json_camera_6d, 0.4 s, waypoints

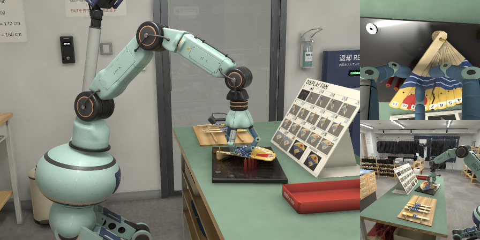R 200 109 1276, 4 97 22, 53 -21 83, 35, tips 0 -26 132, 22 13 133, -22 13 133. Base. Camera 452, -3 -97 -22
{"arm": {"position": [0.200, 0.109, 1.276], "rotation": [-0.850, -0.087, 0.519, 0.525, -0.207, 0.825], "gripper": 0.035, "thumb": [0.000, -0.026, 0.132], "index": [0.022, 0.013, 0.133], "middle": [-0.022, 0.013, 0.133]}, "base": [0.000, 0.000, 0.000]}

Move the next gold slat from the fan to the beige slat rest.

{"arm": {"position": [0.201, 0.120, 1.279], "rotation": [-0.850, -0.087, 0.519, 0.525, -0.207, 0.826], "gripper": 0.035, "thumb": [0.000, -0.026, 0.132], "index": [0.022, 0.012, 0.132], "middle": [-0.022, 0.013, 0.133]}, "base": [0.000, 0.000, 0.000]}
